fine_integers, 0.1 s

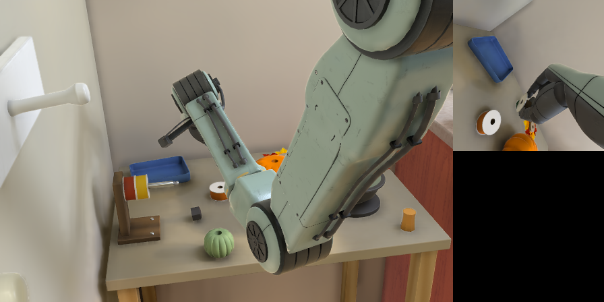R 731 -193 100, 4 -48 -88, 97 -17 14, 16, tips 20 32 149, 20 82 150, 7 52 90, -13 48 80. Camera -188 354 613, 76 -48 -44, -55 -83 -5
73122,-19276,9951,21022,16988,-3855,1574,1974,3231,14932,2042,8209,15038,745,5221,8969,-1345,4819,7975

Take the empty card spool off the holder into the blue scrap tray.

70309,-16261,10161,21977,16710,-2066,825,1874,3831,14932,2042,7609,15038,737,5237,8981,-1344,4819,7985
